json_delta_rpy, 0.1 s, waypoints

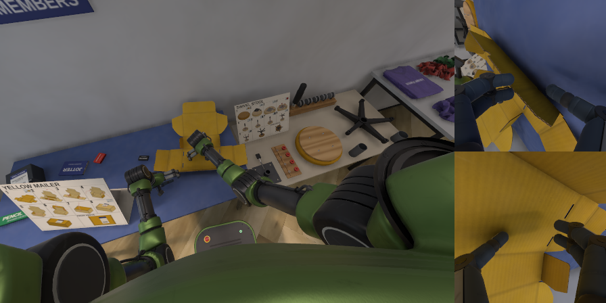R 582 75 33, 9 43 -90, -35 86 38, 66, tips 0 -41 143, 12 42 145, -12 42 144. L 453 197 59, 23 -69 -69, -10 68 -72, 42, tips 0 30 129, 12 -29 130, -12 -29 130. Base. Camera 91 -13 903, 48 -10 -87, -20 -98 0

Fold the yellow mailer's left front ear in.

{"right": {"position": {"x": -1.6, "y": 0.4, "z": -13.6}, "rotation": {"roll": 2.1, "pitch": 1.1, "yaw": 0.2}, "grip": 0.66, "thumb": {"thumb_x": 0.0, "thumb_y": -17.7, "thumb_z": 0.9}, "index": {"index_x": 0.0, "index_y": -0.1, "index_z": 0.1}, "middle": {"middle_x": 0.0, "middle_y": -0.1, "middle_z": 0.1}}, "left": {"position": {"x": 24.5, "y": 6.1, "z": -5.1}, "rotation": {"roll": 0.1, "pitch": 0.1, "yaw": -5.6}, "thumb": {"thumb_x": 0.0, "thumb_y": 0.2, "thumb_z": 0.1}, "index": {"index_x": 0.0, "index_y": 0.0, "index_z": 0.7}, "middle": {"middle_x": 0.0, "middle_y": 0.0, "middle_z": 0.7}}, "base": {"forward": 0.5, "left": -0.1, "turn_left": 0.0}}
